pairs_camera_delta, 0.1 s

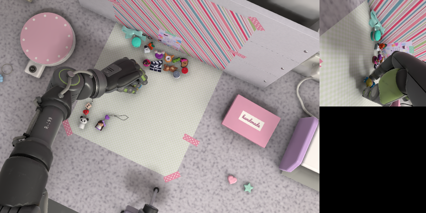R -60 -58 905, 46 41 78, 59 -80 8, 8, tips 16 33 113, 19 66 112, 6 50 67, -12 46 61, -26 44 55. Camera 1673, 0 -9 -100

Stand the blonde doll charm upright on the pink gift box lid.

position x=+0 y=+0 z=-5 rotation rx=+0.1 ry=+0.0 rz=+0.0 grip=-8 thumb thumb_x=+1 thumb_y=+5 thumb_z=-1 index index_x=+1 index_y=-4 index_z=-1 middle middle_x=+0 middle_y=+0 middle_z=+0 ring ring_x=+0 ring_y=+1 ring_z=-1 little little_x=+0 little_y=+0 little_z=+0
